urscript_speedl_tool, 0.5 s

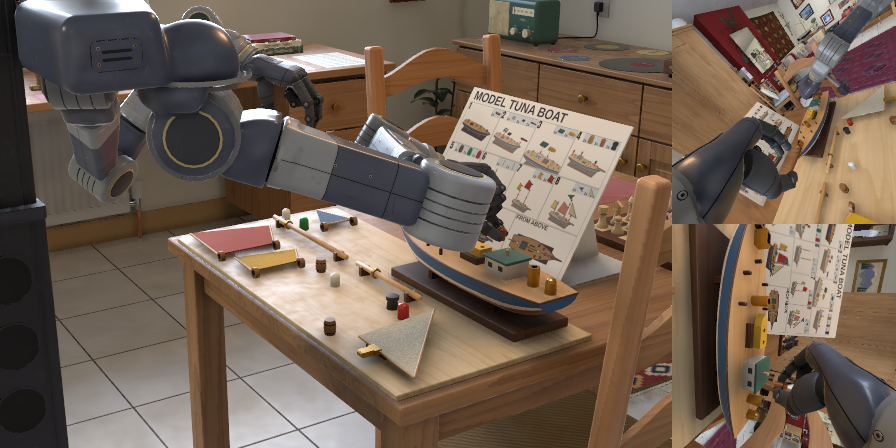R 243 497 1422, 68 65 -34, 44 1 90, 1, tips 15 35 124, 16 58 126, 6 44 67, -10 42 59, -22 40 53. L -68 388 1660, 32 94 -11, -89 34 30, 30, tips 15 -24 124, 24 -70 125, 7 -70 126, -10 -40 66, -21 -39 59. Base. Camera 651, 0 32 95, 100 1 0

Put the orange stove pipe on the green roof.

speedl(in_tool([0.015, 0.028, 0.023, 0.05, 0.00, 0.04]), a=5) # right
rq_move(255) # right
set_thumb([0.000, 0.000, 0.000]) # right
set_index([0.000, 0.000, 0.000]) # right
set_middle([0.000, 0.000, 0.000]) # right
set_ring([0.000, 0.000, 0.000]) # right
set_little([0.000, 0.000, 0.000]) # right
speedl(in_tool([0.001, 0.000, -0.001, 0.00, 0.00, 0.00]), a=5) # left
rq_move(174) # left
set_thumb([0.000, 0.000, 0.000]) # left
set_index([0.000, 0.000, 0.000]) # left
set_middle([0.000, 0.000, 0.000]) # left
set_ring([0.000, 0.000, 0.000]) # left
set_little([0.000, 0.000, 0.000]) # left
set_base([0.000, 0.000, 0.000])
